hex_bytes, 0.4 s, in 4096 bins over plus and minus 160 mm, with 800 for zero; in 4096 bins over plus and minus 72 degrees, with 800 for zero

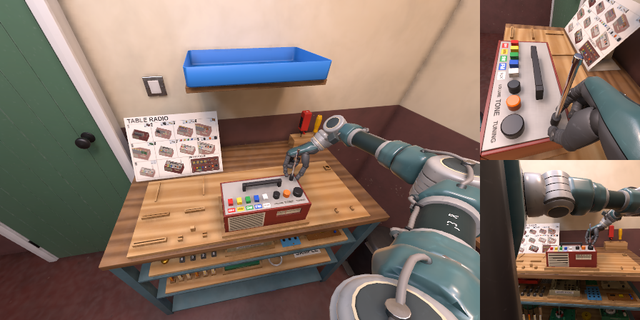R 197 479 481, -16 90 -40, -93 0 37, 13, tips 15 27 124, 15 67 126, 6 43 74, -10 40 66, -21 39 60. Base. Head -31 40. Camera 636, 0 64 77, 100 0 0

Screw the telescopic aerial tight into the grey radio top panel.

80C8087FA8BD7FB65BDE0800800800800800800800800800800800800800800800800800800800800
